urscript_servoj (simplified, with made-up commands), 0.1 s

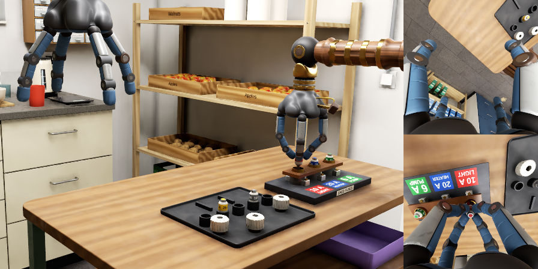R joints 51 24 -62 77 21 -89 -31, 649 -338 961, 0 0 -100, 78 63 -1, 17, tips 0 -18 178, 18 0 179, 0 18 178, -19 0 178. L joints 55 50 -80 94 50 -100 122, 683 306 1170, 0 0 -100, 0 -100 0, 195, tips 0 110 179, 110 0 179, 0 -110 179, -110 0 179. Torso joints 715. Base. Camera -168 723 1283, 74 -64 -21, -64 -76 3
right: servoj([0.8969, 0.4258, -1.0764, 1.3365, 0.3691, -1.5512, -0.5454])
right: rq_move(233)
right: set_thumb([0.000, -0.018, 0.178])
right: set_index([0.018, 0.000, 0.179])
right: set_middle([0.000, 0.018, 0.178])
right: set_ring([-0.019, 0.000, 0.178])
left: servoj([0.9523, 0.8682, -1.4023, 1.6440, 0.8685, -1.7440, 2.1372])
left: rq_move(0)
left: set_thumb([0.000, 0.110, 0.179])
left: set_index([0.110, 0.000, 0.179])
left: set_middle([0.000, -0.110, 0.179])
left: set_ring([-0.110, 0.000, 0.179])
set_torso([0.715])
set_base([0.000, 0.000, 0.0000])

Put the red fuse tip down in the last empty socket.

right: servoj([0.8859, 0.4241, -1.0736, 1.3013, 0.3666, -1.5174, -0.5490])
right: rq_move(253)
right: set_thumb([0.000, -0.009, 0.173])
right: set_index([0.003, 0.000, 0.171])
right: set_middle([0.000, 0.004, 0.170])
right: set_ring([-0.005, 0.000, 0.171])
set_base([0.000, 0.000, 0.0003])
